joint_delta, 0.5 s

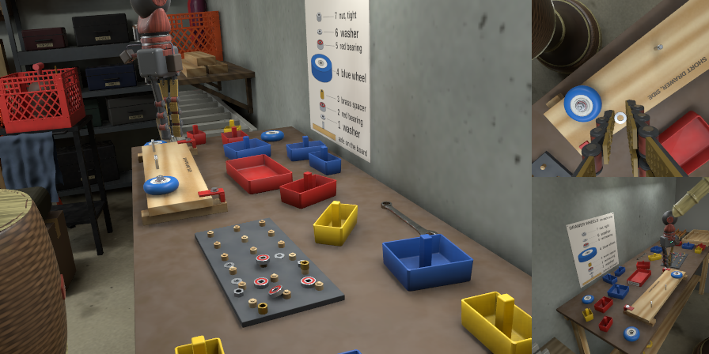R joints -16 -3 30 106 -1 47 60, 475 129 158, 0 -1 -100, 68 74 -1, 15. Torso joints 210. Base. Camera 274 -959 387, 35 88 -31, 92 -39 -7

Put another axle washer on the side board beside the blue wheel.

R437514498485508502525496
